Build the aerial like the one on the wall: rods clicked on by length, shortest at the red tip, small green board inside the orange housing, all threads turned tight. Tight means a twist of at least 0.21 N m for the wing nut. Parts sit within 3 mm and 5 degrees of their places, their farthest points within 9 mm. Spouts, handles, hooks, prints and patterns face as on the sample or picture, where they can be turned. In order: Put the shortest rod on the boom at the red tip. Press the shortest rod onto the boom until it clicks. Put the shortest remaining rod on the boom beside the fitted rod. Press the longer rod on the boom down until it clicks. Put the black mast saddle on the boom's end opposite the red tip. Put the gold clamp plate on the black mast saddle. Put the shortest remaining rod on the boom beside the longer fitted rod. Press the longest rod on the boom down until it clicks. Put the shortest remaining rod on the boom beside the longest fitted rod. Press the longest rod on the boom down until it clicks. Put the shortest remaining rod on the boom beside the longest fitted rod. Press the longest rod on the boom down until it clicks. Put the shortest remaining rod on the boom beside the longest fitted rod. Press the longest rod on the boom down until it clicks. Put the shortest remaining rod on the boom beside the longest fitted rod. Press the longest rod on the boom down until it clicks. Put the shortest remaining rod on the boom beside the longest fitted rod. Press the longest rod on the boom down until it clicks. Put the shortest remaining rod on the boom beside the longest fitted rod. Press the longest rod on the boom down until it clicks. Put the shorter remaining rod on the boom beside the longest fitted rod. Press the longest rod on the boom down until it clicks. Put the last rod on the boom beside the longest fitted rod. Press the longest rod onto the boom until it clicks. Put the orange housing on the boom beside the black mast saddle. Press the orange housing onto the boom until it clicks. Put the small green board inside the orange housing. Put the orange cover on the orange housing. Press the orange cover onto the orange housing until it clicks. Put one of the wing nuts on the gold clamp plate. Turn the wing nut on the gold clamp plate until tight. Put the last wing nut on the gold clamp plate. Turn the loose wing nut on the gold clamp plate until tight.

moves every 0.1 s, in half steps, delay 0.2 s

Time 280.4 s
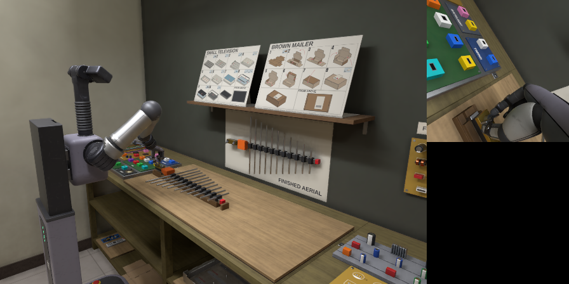C513 R422620653500600499569501573006t513525605i513553606m506536562r492534555e433537575

R496498500500642498500
R496498500500600498500
R496498500500552500500t502503499
Rt502503500
hold
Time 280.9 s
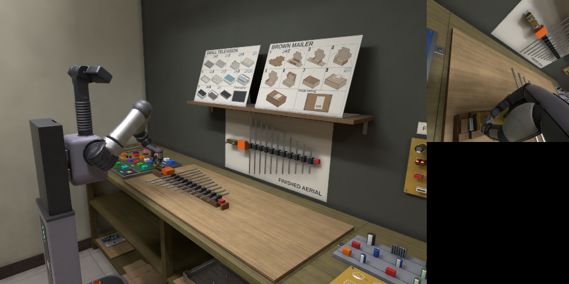C513 R422620654500600500599500484006t513525604i513552606m506536562r492534555e418538594

Rt501502500i500499499
hold
R500498500500486500500
R500494500500442500500e525486464
R500490500500394500500
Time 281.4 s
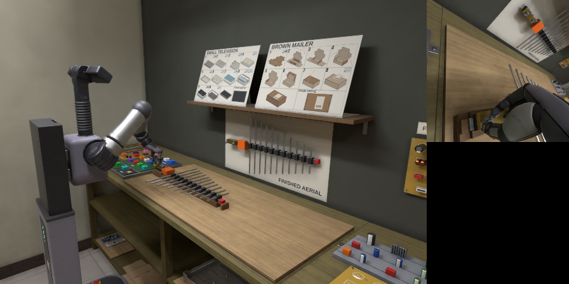C513 R421620654500600500598500481005t513526604i513553605m506536562r492534555e418538595

R500484498500362500500t500501500e563478405
R498482498500352500500t499500500i500501501e574490392
R496480498500352500500t499499500e582510389
R496482500502356500500
R498488500502372500500e554522419
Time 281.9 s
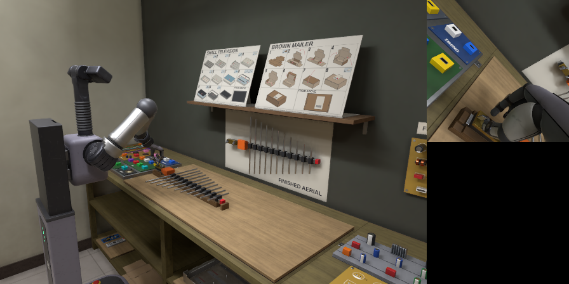C513 R422618654500600499580501560004t513527604i513552605m506536562r492534555e427535582

R500494500502388500500e543528442
R500496502502400500500
R498498502502402500500
R500498502502402498500
R500500500500400498500
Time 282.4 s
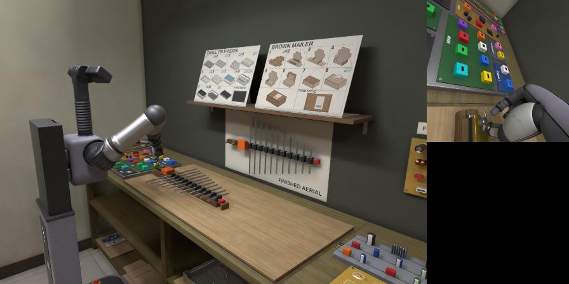C513 R421616653500600500503500600005t513526604i513553606m506536562r492534555e440541565

R500500500500392498500e547616514
R498500500500380500500
R498500500500368500500
R498498502502358500500
R496504502502352500500e470548612
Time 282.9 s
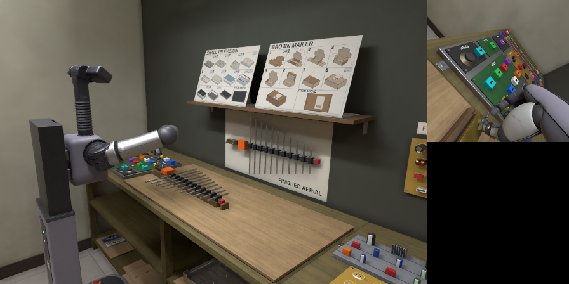C513 R422616653501600499431501572005t513526604i513553606m506536562r492534555e451563565

R496512502500352502500
R496520500500420502500
R498522500500516500500e509514487
R500518496500600498500
R500510496500638498500
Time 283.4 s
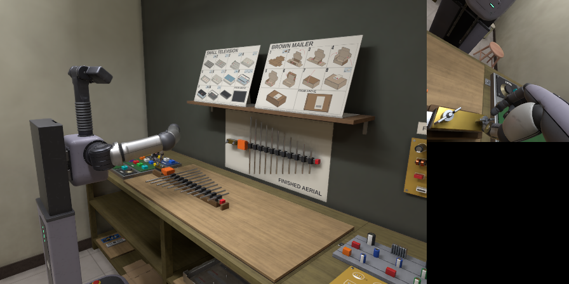C513 R421618654499600500400499491005t513526604i513553606m506536562r492534555e446573586

R498502498500642500500
R496500500502636500500e508432416
R496498500502626500500
R496498500502612500500t501500500e477410466
R496496500502600502500i499499499
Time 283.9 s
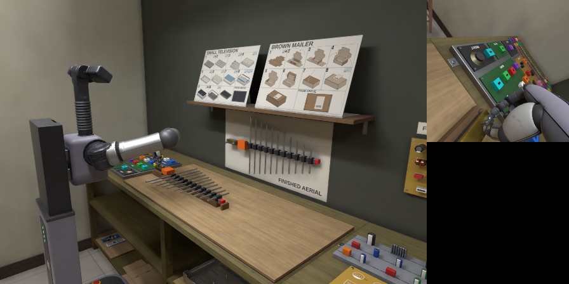C513 R422620653501600499436501577006t512526604i513553606m506536562r492534555e452567567

R496498502502592502500e449402509
R498498502502592502500t502500500
R498498500500594502500i500499500
R498498500500596500500
R498498502500610500500i500498500
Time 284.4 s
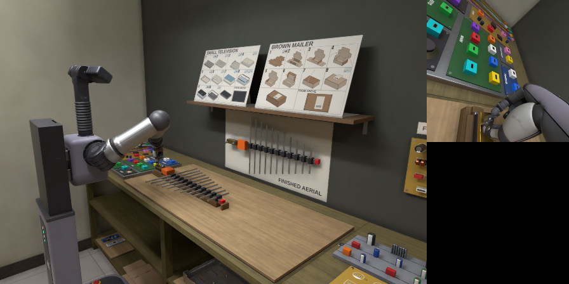C513 R421620653500600500504500600006t512526604i513553605m506536562r492534555e443546565

R500498502500628500500
R500498502502644500500t502500501e431480592
R498498502502650498500e437500597
R498498500502650498500
R496498500500646498500t502502500e443526591
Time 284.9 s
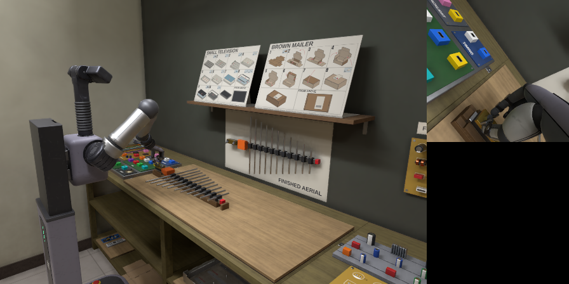C513 R422620654499600499581501559007t512525605i513552605m506536562r492534555e429535578

R496500500500610500500
hold
R498500500500522500500t502502499
hold
hold
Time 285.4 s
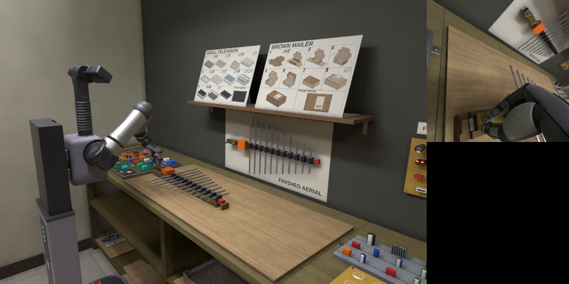C513 R421620654500600500598500482006t513526605i513552605m506536562r492534555e419539595

R498498500i500499499
R498498500500488500500
R500494500500444500500e521484466
R500490500500398500500
R500484498500364500500e561476407
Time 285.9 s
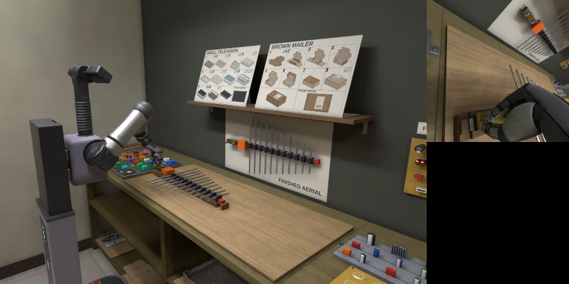C513 R421620654500600500599500484005t513526604i513552605m506536562r492534555e419539595

R498482498500354500500t500501500i500501501e572490394
R498480498500352500500t499499500e580510389
R498482500500354500500e578526395
R498488500500368500500t499499500e570538412
R498494500502384500500e558546435
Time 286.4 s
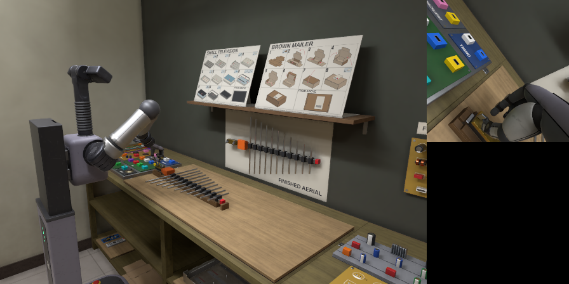C513 R421617654500600499567501574005t514527604i513553606m506536562r492534555e431536577

R498498500502396500500
R500498502502400500500e559584465
R500498502502400498500
R502500500500398498500
R500500500500388498500e536604521
